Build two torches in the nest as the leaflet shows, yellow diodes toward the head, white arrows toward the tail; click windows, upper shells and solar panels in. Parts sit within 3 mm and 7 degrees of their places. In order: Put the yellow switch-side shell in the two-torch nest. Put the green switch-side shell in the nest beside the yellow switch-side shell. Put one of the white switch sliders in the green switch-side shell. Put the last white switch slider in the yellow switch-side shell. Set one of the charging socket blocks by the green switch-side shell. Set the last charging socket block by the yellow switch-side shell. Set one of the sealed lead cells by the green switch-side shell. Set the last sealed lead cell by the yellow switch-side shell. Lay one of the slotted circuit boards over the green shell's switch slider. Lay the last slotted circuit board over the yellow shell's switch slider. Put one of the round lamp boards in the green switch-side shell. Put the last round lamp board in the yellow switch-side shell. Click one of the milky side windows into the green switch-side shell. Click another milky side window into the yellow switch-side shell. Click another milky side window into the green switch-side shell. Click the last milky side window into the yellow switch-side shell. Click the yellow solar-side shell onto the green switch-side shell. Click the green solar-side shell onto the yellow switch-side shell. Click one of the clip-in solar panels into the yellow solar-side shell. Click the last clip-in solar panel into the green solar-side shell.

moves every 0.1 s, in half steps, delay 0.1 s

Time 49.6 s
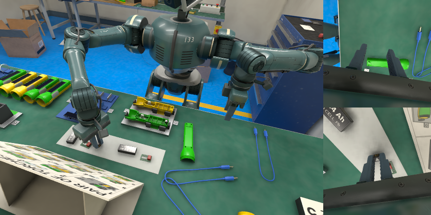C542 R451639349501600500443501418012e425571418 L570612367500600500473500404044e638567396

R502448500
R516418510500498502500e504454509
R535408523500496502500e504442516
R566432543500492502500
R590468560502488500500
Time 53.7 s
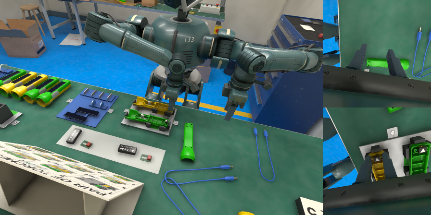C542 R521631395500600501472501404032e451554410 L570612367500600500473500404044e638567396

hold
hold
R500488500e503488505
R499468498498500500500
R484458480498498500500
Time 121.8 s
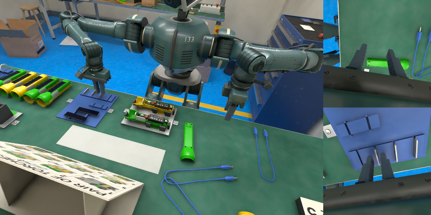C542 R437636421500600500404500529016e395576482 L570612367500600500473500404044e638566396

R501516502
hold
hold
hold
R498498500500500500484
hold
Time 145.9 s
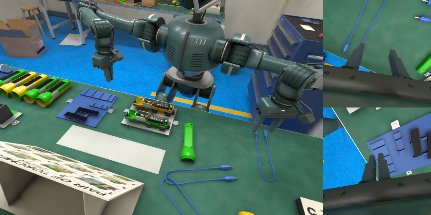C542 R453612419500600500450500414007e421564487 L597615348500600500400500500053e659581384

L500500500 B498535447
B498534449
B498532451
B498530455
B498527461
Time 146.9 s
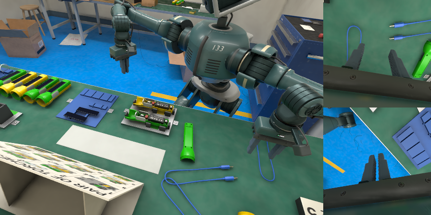C542 R466612435500600500428500431007e454564509 L585615327500600500404500527053e655581344

hold
hold
hold
hold
L492502475
L482506446
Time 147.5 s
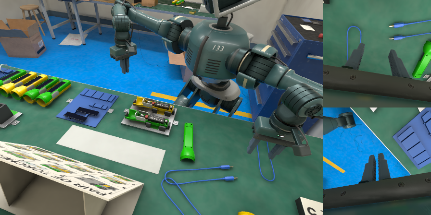C542 R466612435500600500428500431007e454564509 L586615327500600500404500527053e655581345

L474510415
L467510393
L461510381
L460512379
L462512379498502501500e418474465
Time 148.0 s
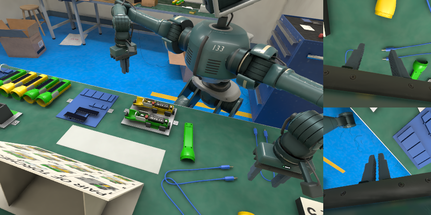C542 R466612435500600500428500431007e454564509 L577618300500600501404500527053e638575335

L461512381
L464512388
L467520399
L475534426
L484554457498500500500
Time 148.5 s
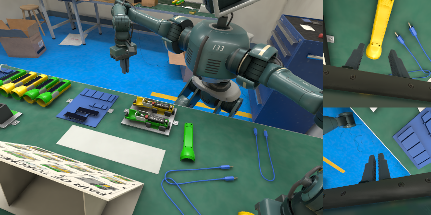C542 R466612435500600500428500431007e454564509 L569622273500600501404499528053e617572329

L495560480
L498550493499500498500
L499530498
L500512500
hold
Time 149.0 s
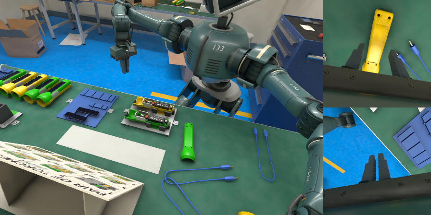C542 R466612435500600500428500431007e454564509 L567635267501600501404501528053e609577327

hold
hold
L501514504
L504528509500500502500
L502532507
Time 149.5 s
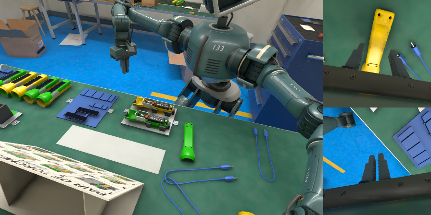C542 R466612435500600500428500431007e454564509 L567638268501600500404501528053e611578328

L501526502
L500514500
hold
L500500500
hold
L500500500500500500479
hold
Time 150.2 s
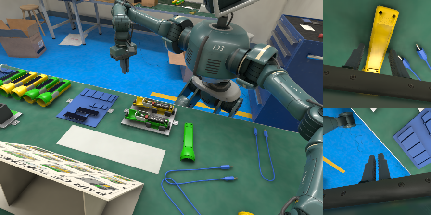C542 R466612435500600500428500431007e454564509 L567641268500600500404500528053e612580327

hold
hold
hold
hold
hold
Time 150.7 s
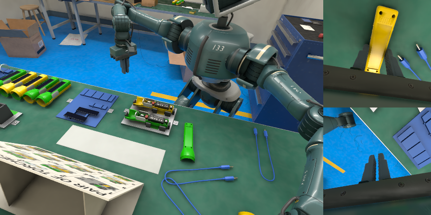C542 R466612435500600500428500431007e454564509 L568641268500600500404500528035e612580327

L500500500500500500497
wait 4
L500474500
L500444500
L500410502
L497390505
L485396529500494500500
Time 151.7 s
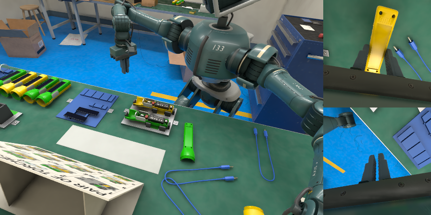C542 R466612435500600500428500431007e454564509 L567623268500600500404500528035e612573328

L469422558500486500500e520462509
L452458585500478500500
L440488602502474500500
L436500608502472500500
L438502610502472500500
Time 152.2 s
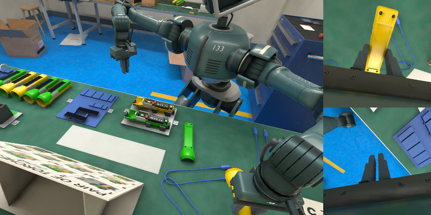C542 R466612435500600500428500431007e454564509 L555613288500600500401500511035e616568329

L435502612502472500500
L436502610502472500500e477486501
L436502610502472500500e467482500
L435500612502472500500e461484501
L435502612502472500500e450484502
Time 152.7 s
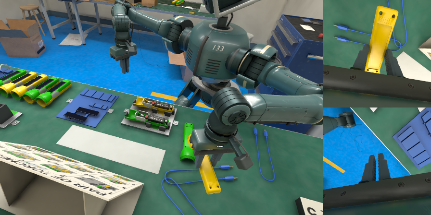C542 R466612435500600500428500431007e454564509 L536612321500600499402500482035e610564330

L436502610502472500500e441480506
L436500608502472500500e436478509
L436500608502472500500e429478513
L436500610502472500500
L436502610502472500500
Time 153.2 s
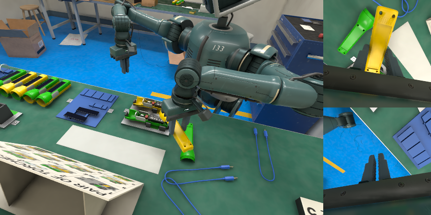C542 R466612435500600500428500431007e454564509 L518613351500600500410500457035e590558333

L436502608501472502500
L436500608500472502500
L438500608500472500500e413476551
L442500601502472500500
L454500577502478500500
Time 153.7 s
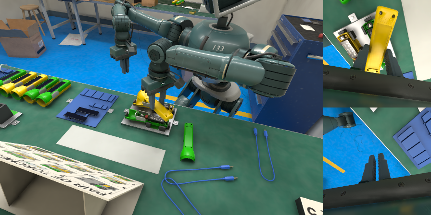C542 R466612435500600500428500431007e454564509 L501613380500600500424500435035e567553345

L471500550500488500500
L486500523500494502500
hold
hold
hold
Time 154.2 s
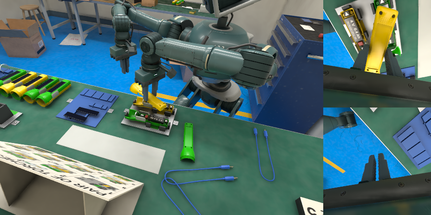C542 R466612435500600500428500431007e454564509 L497613387500600500429500430035e561553349

L500500500
B500498502
B501495508
B501489516
B502483525
B503478533
